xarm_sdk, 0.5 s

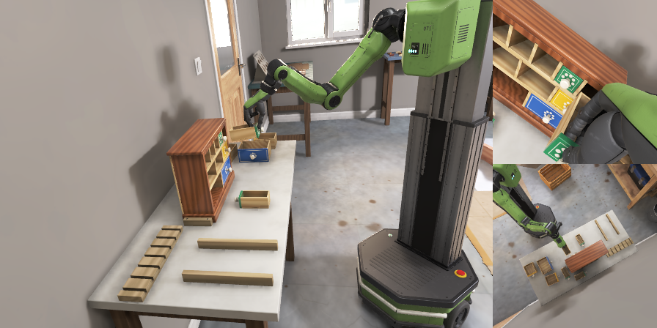R 611 -334 253, 0 4 -100, 79 -61 -3, 2, tips 16 38 124, 23 55 126, 6 55 125, -10 40 59. Base. Camera 1250 708 663, -44 -79 -42, -84 52 -11
arm.set_servo_cartesian([610.8, -334.2, 252.9, -178.5, -1.6, 52.4])
arm.set_gripper_position(20)
arm.move_thumb(15.7, 37.7, 124.2)
arm.move_index(22.9, 55.4, 125.7)
arm.move_middle(6.2, 54.6, 125.0)
arm.move_ring(-10.0, 40.1, 58.7)
base.move(0.0, 0.0, 0.0)

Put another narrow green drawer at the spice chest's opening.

arm.set_servo_cartesian([625.3, -349.8, 253.8, -179.3, -1.5, 52.5])
arm.set_gripper_position(0)
arm.move_thumb(19.7, 61.0, 114.5)
arm.move_index(20.7, 43.1, 120.7)
arm.move_middle(5.2, 43.8, 119.6)
arm.move_ring(-10.0, 40.2, 59.5)
